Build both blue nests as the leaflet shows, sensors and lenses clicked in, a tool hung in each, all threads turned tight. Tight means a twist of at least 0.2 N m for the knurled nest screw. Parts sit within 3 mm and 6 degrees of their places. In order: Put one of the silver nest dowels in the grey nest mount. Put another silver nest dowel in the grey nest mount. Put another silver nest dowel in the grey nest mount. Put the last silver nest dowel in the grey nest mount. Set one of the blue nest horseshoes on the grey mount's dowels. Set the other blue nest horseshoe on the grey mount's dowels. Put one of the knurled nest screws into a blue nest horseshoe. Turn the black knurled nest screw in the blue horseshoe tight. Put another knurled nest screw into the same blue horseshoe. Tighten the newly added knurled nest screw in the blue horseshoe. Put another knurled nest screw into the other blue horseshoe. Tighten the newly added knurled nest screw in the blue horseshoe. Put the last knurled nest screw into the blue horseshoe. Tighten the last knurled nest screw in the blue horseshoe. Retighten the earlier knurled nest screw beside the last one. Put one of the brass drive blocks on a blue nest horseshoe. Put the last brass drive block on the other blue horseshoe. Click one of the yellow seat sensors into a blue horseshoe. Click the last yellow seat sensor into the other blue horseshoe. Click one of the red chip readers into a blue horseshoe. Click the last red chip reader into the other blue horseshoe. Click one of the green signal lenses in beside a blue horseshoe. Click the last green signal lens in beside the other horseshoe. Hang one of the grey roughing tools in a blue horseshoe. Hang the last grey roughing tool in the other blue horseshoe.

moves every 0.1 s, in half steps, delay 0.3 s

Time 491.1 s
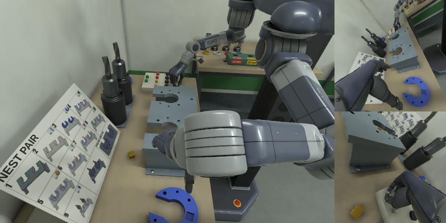C539 R519648495500600500420500440001t515536624i516559625m506544574r490540566l479540559e608586545 L509591316500600500530500405096t515512623i521394624m504394625r487393622l472396602e581568308

R501486501t501507498i501494498m500500497r500500497l500500497e492482514
R503470500500498500500i501494498m500500497e482460530
R501446499500492500500m500500497r500500497e470430546
R501422493500486500500m500500497r500500497l501501498e465424544
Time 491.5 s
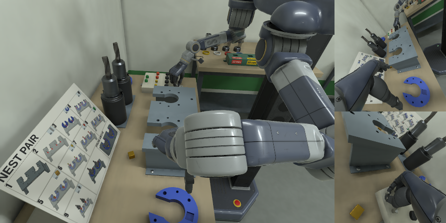C539 R519648495500600500420500440000t515536624i516558625m506544574r490540565l479540559e607584546 L509591316500600500530500405096t515512623i521394624m504394625r487393622l472396602e581568308

R501410479500480500500m500500497l501501498e465438533
R501408465500476500500m500500497r500500497l501501498e459454525
R500418445500474500500e440466519
R500436425500474500500m500500497r500501498l500500498e418486513
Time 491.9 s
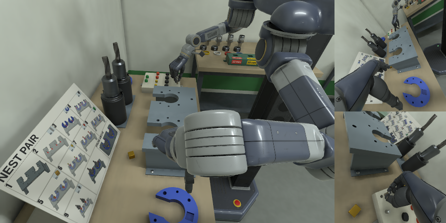C539 R519637494500600500424500435000t515537624i516558625m506544570r490540562l479540556e602572553 L509591316500600500530500405096t515512623i521394624m504394625r487393622l472396602e581568308

R498460410499474499500e401514502
R498478401499476499500 L501498501
R498490398500478500500m500501498r500501499l500501499
R498498398499480501500
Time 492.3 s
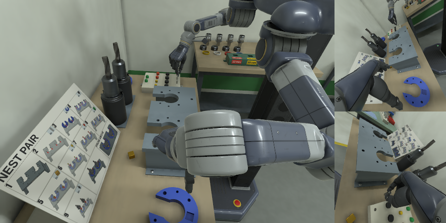C539 R519619482500600501438500422000t515537624i516558625m507544567r490540559l479541554e589565558 L509591316500600500530500405096t515512623i521394624m504394625r487393622l472396602e581568308

R500502405499482501500
R501504415499484501500
R502514449499488501500
R501520482499494501500
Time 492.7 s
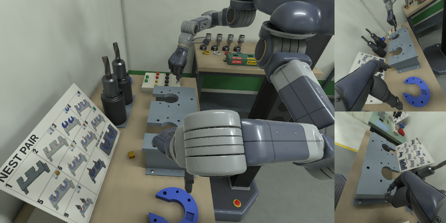C539 R518616457500600500454500411000t515537624i516558625m507545564r490541558l478542552e557571550 L509591316500600500530500405096t515512623i521394624m504394625r487393622l472396602e581568308

R501514499
R503504503e499494501
Re499492501
hold
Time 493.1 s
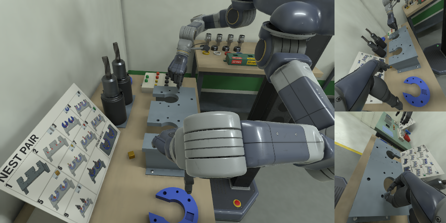C539 R518620447500600500461500408000t515537624i516558625m507545564r490541558l478542552e550574546 L509591315500600500530500405096t515512623i521394624m504394625r487393622l472396602e581568308

hold
hold
hold
R504506504497498503500
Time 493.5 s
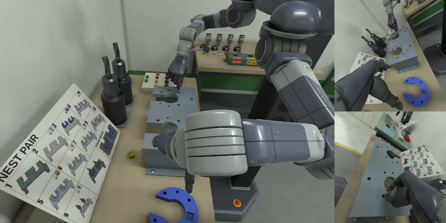C539 R518620447500600500461500408000t515537624i516558625m507545564r490541558l478542552e550573546 L509591316500600500530500405096t515512623i521394624m504394625r487393622l472396602e581568308

R504512504496498504500
R504512504496500504500
R503512506
R501512501
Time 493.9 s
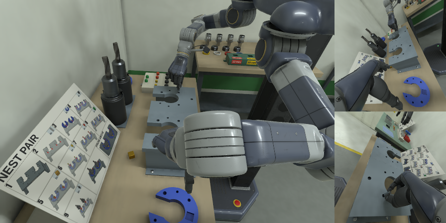C539 R518621447498600498462498408000t515537624i516558625m507545564r490541558l478542552e552575547 L509591316500600500530500405096t515512623i521394624m504394625r487393622l472396602e581568308

R501514501
R501516501
R501514501
R503508503
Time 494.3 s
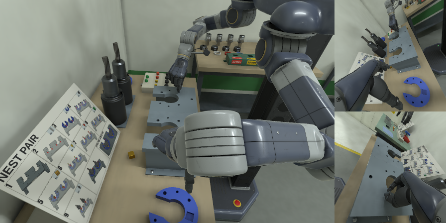C539 R518624448497600497461497408000t515537624i516558625m507545564r490541558l478542552e554576547 L509591316500600500530500405096t515512623i521394624m504394625r487393622l472396602e581568308

hold
hold
R501502501
Rt500505499i500496499r500501500
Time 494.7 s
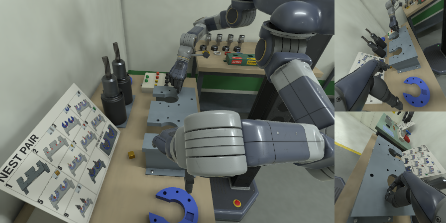C539 R518626448497600497461496408000t515537624i516558625m507545564r490541558l478542552e555577547 L509591316500600500530500405096t515512623i521394624m504394625r487393622l472396602e581568308

Rt500502500i500499500
Rt500499500i500501500r500499500
Rt500497500i500502500r500499500
Rt500496500i500503500
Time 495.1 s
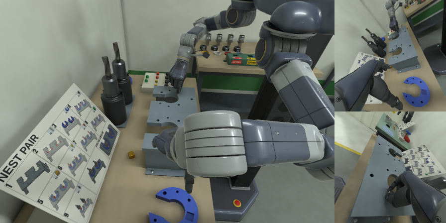C539 R518626448497600497461497408000t515537624i516558625m507545564r490542558l478542552e555577547 L509591316500600500530500405096t515512623i521394624m504394625r487393622l472396602e581568308

Rt500495500i500504500
Rt500485500i499510500m500500502r500500502l500499501
Rt500483500m500497505r499501504l501497503
Rt500483500m500499504r500499506l500499503
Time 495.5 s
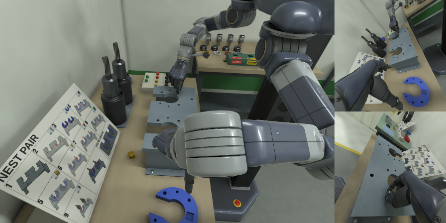C539 R518626448497600497461497408003t515536624i516562625m507545564r490541558l478542552e555577547 L509591316500600500530500405096t515512623i521394624m504394625r487393622l472396602e581568308

Rt500488500r500500504l501498503
Rt500492500m500501506r500500502l501499503
Rr500500502l501499503
R501498501t500498501l500500502
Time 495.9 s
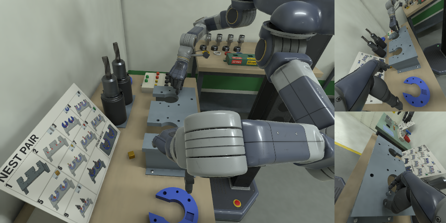C539 R518626448497600498461497408023t515519623i515570625m507544568r490541563l479540555e555577547 L509591316500600500530500405096t515512623i521394624m504394625r487393622l472396602e581568308

R501486501t500500501r500500502
R500472506t500503501r500499501l500500501
R491466527500502500500t500506500l500500501
R477468553500504500500t500506500
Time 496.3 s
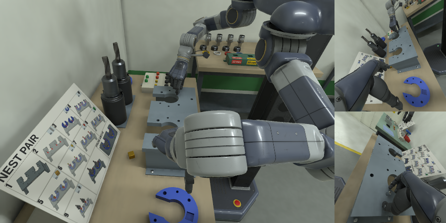C539 R518626448497600498461497408027t515515624i515571625m507544574r490541565l479539558e555577547 L509591316500600500530500405096t515512623i521394624m504394625r487393622l472396602e581568308

R467480577499506499500
R462492594499506499500
R465498602501506499500
R476500605501506499500e564480520
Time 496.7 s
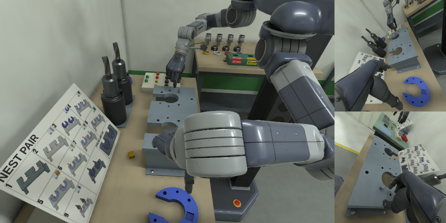C539 R513619458498600497459497409021t515522624i515571625m507544574r490540566l479538559e561571552 L509591315500600500530500405096t515512623i521394624m504394625r487393622l472396602e581568308

R498500606501506499500
R517500606503506500500
R537504600503506500500
R547514593501506499500e597500494
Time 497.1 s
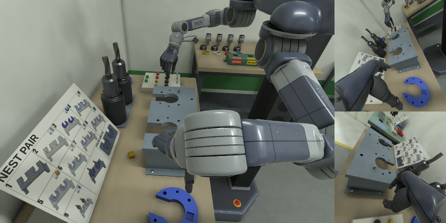C539 R507619478498600498455497411020t515522624i515571625m507544574r490540566l479538559e572568556 L509591316500600500530500405096t515512623i521394624m504394625r487393622l472396602e581568308

R545540580501508499500e583508486
R536568563503508497500e562522482
R523582539503506497500e535532481
R512584520501504499500e515534484
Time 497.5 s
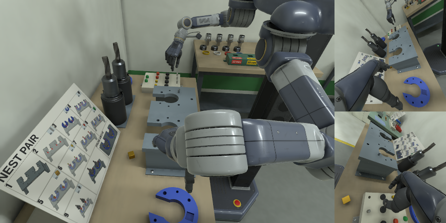C539 R516623502498600499449498414020t515522624i515571625m507544574r490540566l479538559e599568556 L509591316500600500530500405096t515512623i521394624m504394625r487393622l472396602e581568308

R506564508
R503538503500502500500
R503516500
R503504500
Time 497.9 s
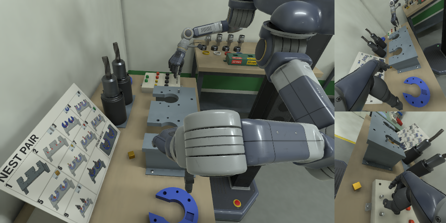C539 R519640507500600500447500415020t515522624i515571625m507544574r490540566l479538559e604575552 L509591316500600500530500405096t515512623i521394624m504394625r487393622l472396602e581568308

hold
hold
hold
hold
hold
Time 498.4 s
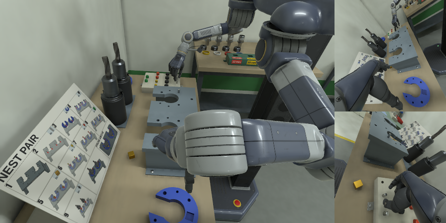C539 R520642507500600500446500416020t515522624i515571625m507544574r490540566l479538559e604577551 L509591316500600500530500405096t515512623i521394624m504394625r487393622l472396602e581568308

R501510501t500504500i500495500
R501522501
R500528500t500504500i500495500
R500524500t499504500i500495500
R503514500t500504500i501495500
Rt500504500i501495500
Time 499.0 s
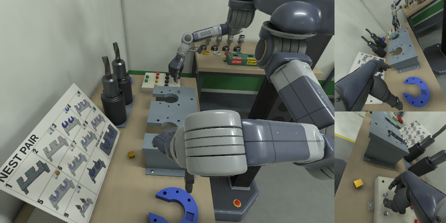C539 R520645507500600500446500416016t515525624i515567625m507544574r490540566l479538559e604578551 L509591316500600500530500405096t515512623i521394624m504394625r487393622l472396602e581568308

R501500501t500504500i500495500
Rt500504500i500495500
Rt500504500i500495500
Rt500505500i501494500
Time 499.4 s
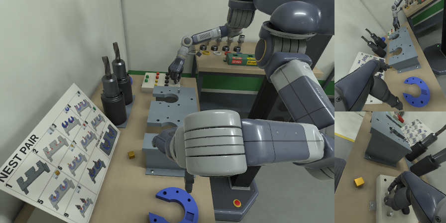C539 R520648507500600500446500416008t515530624i516561626m507544574r490540566l479538559e603580550 L509591316500600500530500405096t515512623i521394624m504394625r487393622l472396602e581568308

Rt500505500i501494500
Rt500502499i501497499
Rt500506498i501493497m500500498r500501499l500501499
Rt500507497i501492496m500500497r500500497l501501498
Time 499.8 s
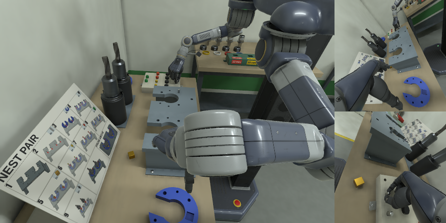C539 R519648507500600500446500416002t515534625i516556626m507544574r490540566l479538559e603580550 L509591316500600500530500405096t515512623i521394624m504394625r487393622l472396602e581568308

Rt501508497i501494497l501501497
Rm500500497r500500497
Rm500500497r500500497l500500498
Rt501506499m500500497r500500497l500500498
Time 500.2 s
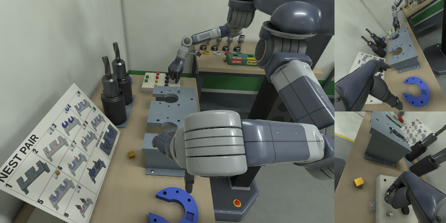C539 R519648507500600500446500416001t515534625i516554626m507544572r490540565l479539558e603580550 L509591316500600500530500405096t515512623i521394624m504394625r487393622l472396602e581568308

R503496500m500500497r500500497l500500498
R503486500
R500474500m500500497r500501498l500501498
R500450500e499472513
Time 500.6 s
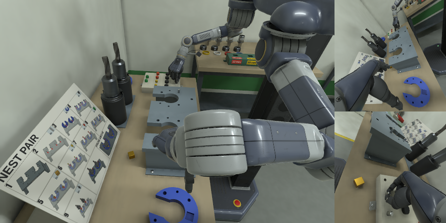C539 R519648507500600500446500416000t515535624i516555626m507544568r491540561l479540555e603580550 L509591316500600500530500405096t515512623i521394624m504394625r487393622l472396602e581568308

R499426496e496460518
R495414485t502507498m500500499r499501499l500501499e489458520
R491410472
R482416455
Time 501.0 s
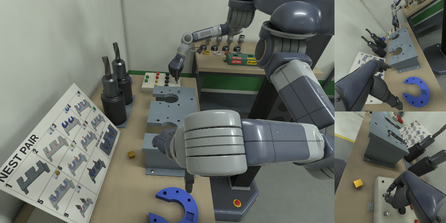C539 R519642507500600500446500416000t515535624i516555626m507544566r491541558l479540553e604576551 L509591316500600500530500405096t515512623i521394624m504394625r487393622l472396602e581568308

R476432438
R470456424
R466474414500500500500e403484509
R467488407e395490502
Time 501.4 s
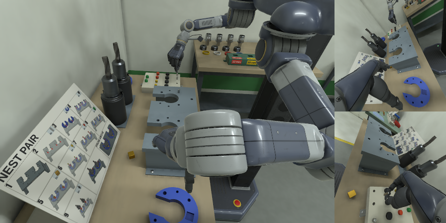C539 R516621499500600500446500416000t515535624i516555626m507544565r490541558l478541552e595567557 L509591316500600500530500405096t515512623i521394624m504394625r487393622l472396602e581568308

R471496406e395498491
R480500403
R490500401
R501498401
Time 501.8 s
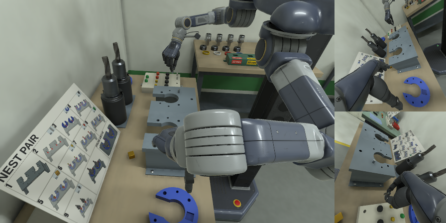C539 R509616480501600500446501416000t515535624i516555626m507544565r490541558l478541552e572565557 L509591316500600500530500405096t515512623i521394624m504394625r487393622l472396602e581568308

R508498402
R518498403
R525498405e418516441
R531500405e420516431
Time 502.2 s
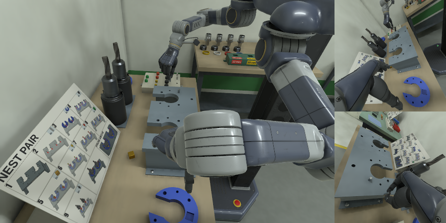C539 R507616457500600500446501416000t515535624i516555626m507544565r490541558l478541552e551568549 L509591316500600500530500405096t515512623i521394624m504394625r487393622l472396602e581568308

R532500406e425522422
R530500415e436522422
R526504427e451518427
R519514457
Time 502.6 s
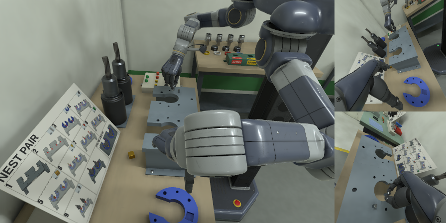C539 R512616435500600500446500416000t515535624i516555626m507544565r490541558l478541552e533572533 L509591316500600500530500405096t515512623i521394624m504394625r487393622l472396602e581568308

R508520486
R504514501
hold
hold
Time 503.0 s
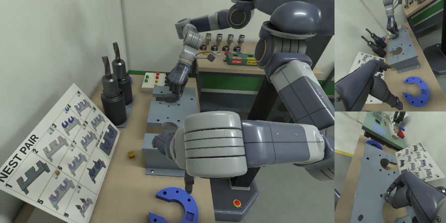C539 R517619422500600500446500416000t515535624i516555626m507544565r490541558l478541552e527576523 L509591315500600500530500405096t515512623i521394624m504394625r487393622l472396602e581568308

hold
hold
hold
hold
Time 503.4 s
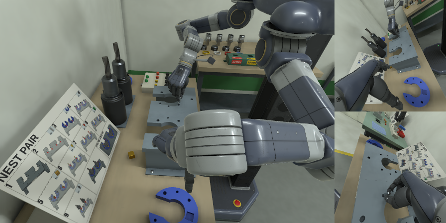C539 R517620422500600500446500416000t515535624i516555626m507544565r490541558l478541552e527576523 L509591316500600500530500405096t515512623i521394624m504394625r487393622l472396602e581568308

R499506501503500500500
R497514500506500500500
R499514501
R501512501
R503512503
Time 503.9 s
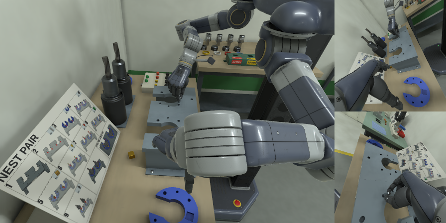C539 R516621422500600502446501416000t515535624i516555626m507544565r490541558l478541552e526576522 L509591316500600500530500405096t515512623i521394624m504394625r487393622l472396602e581568308

R503512503
R501514501500500500500
R501514501
R501510501
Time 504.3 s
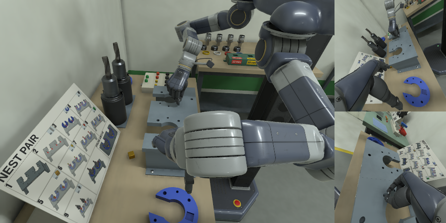C539 R516624422500600503446502416000t515535624i516555626m507544565r490541558l478541552e527578522 L509591316500600500530500405096t515512623i521394624m504394625r487393622l472396602e581568308

hold
Rt503507498r500501500
hold
Rt502505499i501495499
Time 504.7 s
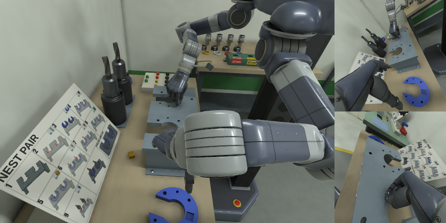C539 R516626422500600503446502416000t515534624i516555625m507544565r490541558l478541552e528579522 L509591316500600500530500405096t515512623i521394624m504394625r487393622l472396602e581568308

Rt500502500i500498500
Rt499499500i500501500r500499500
Rt499499500i499503500
Rt499498500i499505500
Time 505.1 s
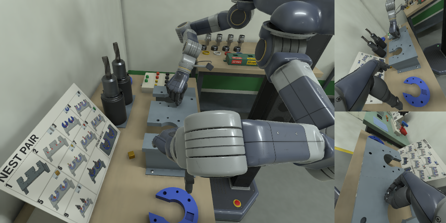C539 R516626422500600503446502416000t517534624i517555626m507544565r490542558l478541552e528579522 L509591316500600500530500405096t515512623i521394624m504394625r487393622l472396602e581568308

Rt500497499i500506500
Rt500488499i499518500m500499504r500499504l500500502
Rt500490500i499520500m500499505l500499503
Rt499494500i498520499
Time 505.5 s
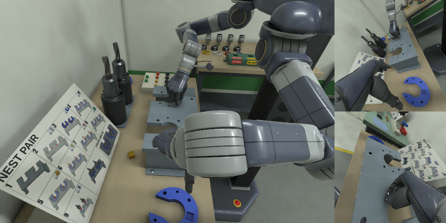C539 R516626422500600503446502416004t515531625i516555625m507544565r490541558l478541552e528579522 L509591316500600500530500405096t515512623i521394624m504394625r487393622l472396602e581568308

Ri499514499m499500506r500500502l501497504
Rt500501500i499508500r500500502
Rt500501500i499503501r500500502l501499503
R503496503i499499501r500500502
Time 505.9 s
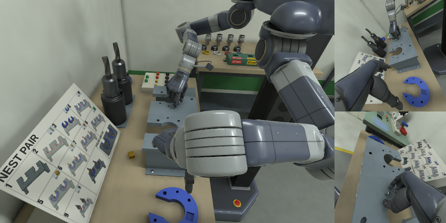C539 R516626422500600503446502416023t515522624i515575624m507543570r490540561l478540555e528579522 L509591316500600500530500405096t515512623i521394624m504394625r487393622l472396602e581568308

R503486503i500498501r500500502l500500501
R500476506i500495501r500500502l500500501
R503468528i501493501l500500501e503474525
R507464554r500500501
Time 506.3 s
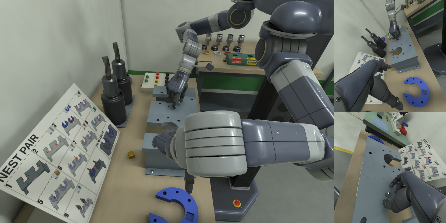C539 R516626422500600503446503416024t515523624i514579625m506543574r490540564l479539558e528578522 L509591316500600500530500405096t515512623i521394624m504394625r487393622l472396602e581568308

R507476579
R507492599
R508500607e595470594
R508500607499500499500e605458587
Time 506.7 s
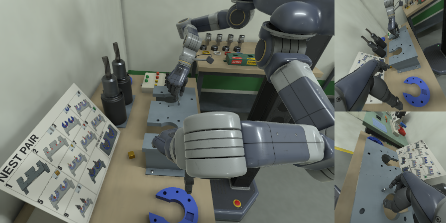C539 R516619430500600503446502416020t515523624i515572626m506543574r490540566l479539559e533573533 L509591315500600500530500405096t515512623i521394624m504394625r487393622l472396602e581568308

R508500605
R508500605500500500500
R506500606
R506500606
